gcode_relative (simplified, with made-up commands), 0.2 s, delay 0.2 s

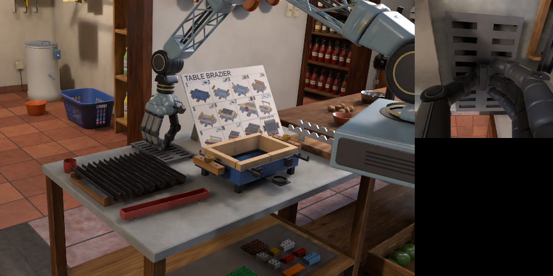R 860 -104 43, 2 6 -100, 27 96 6, 20, tips 0 -22 176, 30 21 179, 0 21 178, -30 21 178. Base. Camera -73 1109 599, 49 -80 -33, -84 -54 5

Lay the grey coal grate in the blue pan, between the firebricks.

G91 G1 X0.0 Y0.0 Z0.0 A0.0 B0.0 C0.0 S12.6
M100 (thumb) 0.0 4.8 -0.4
M100 (index) 0.0 -5.4 -0.1
M100 (middle) 0.0 -4.9 -0.1
M100 (ring) 0.0 -5.0 -0.1
